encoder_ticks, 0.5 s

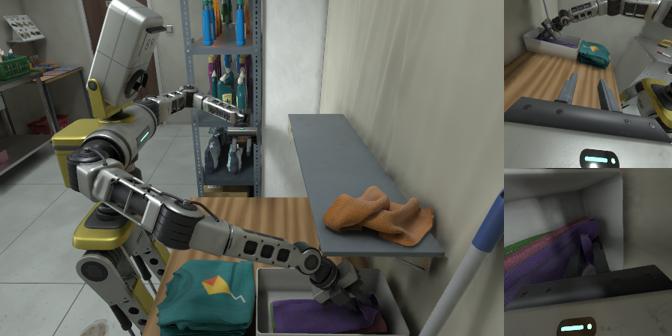R joints 83 36 -113 50 -100 22 -60, 707 -344 894, 71 0 -71, 71 1 71, 20. L joints 84 75 -96 108 -18 55 -92, 391 167 1073, 0 -96 -28, -100 0 0, 39. Torso joints 444. Base. Camera 462 -931 1559, -3 89 -45, 100 3 -1
2987,2459,764,2620,916,2303,1363,20,3009,2907,954,3279,1849,2676,1004,39,444,0,0,2048

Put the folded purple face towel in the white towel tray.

2995,2457,761,2622,897,2303,1387,31,3009,2907,954,3279,1849,2676,1004,39,444,0,0,2048
